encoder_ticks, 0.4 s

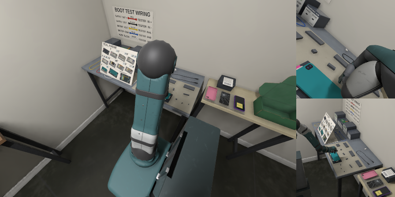R joints 78 14 141 -31 6, 181 -467 938, 13 -32 -94, 12 -93 34, 0, tips 28 52 84, 16 54 126, 6 45 81. Torso joints 592. Base. Head -59 50. Camera -21 107 1540, 33 -55 -77, -86 -51 0
2931,2204,3648,1692,2115,0,28,52,84,16,54,126,6,45,81,592,0,0,2048,1373,2618

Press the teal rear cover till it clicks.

2930,2225,3641,1678,2116,0,21,45,80,18,48,125,6,44,75,592,0,0,2048,1374,2618
